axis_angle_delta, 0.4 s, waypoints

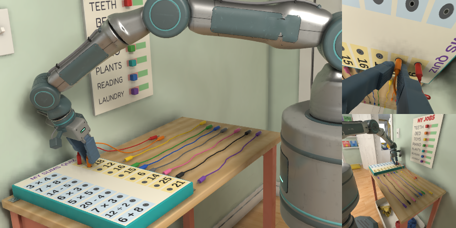R 704 -52 57, -22 -39 -89, 87 -48 -1, 11. Base. Camera 187 1064 535, 23 -93 -29, -97 -22 -5

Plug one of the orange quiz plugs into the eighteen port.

position: 0.1 0.0 -0.4; rotation: -0.61 -0.76 -0.24 0.2; gripper: 2.1
base: 0.0 0.0 0.0
